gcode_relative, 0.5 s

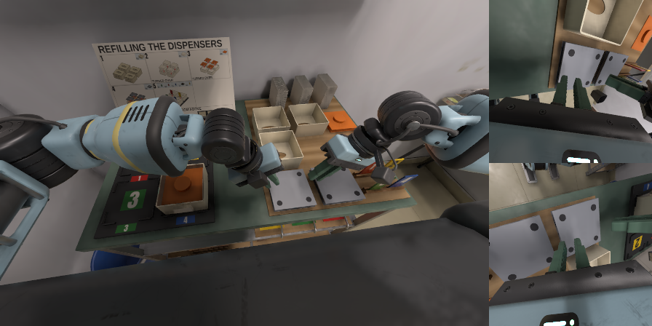R 377 -230 929, 0 44 -90, 0 90 44, 16. L 377 -107 926, 0 -50 -86, 0 -86 50, 14. Base. Head -8 55. Camera 184 -10 1303, 57 -8 -82, -14 -99 0

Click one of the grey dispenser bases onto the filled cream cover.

T1 G91 G1 X0.1 Y-1.5 Z-39.5 A-0.4 B-0.3 C0.1 S16.2
T2 G91 G1 X0.4 Y0.3 Z-37.8 A0.0 B0.0 C-0.5 S13.5
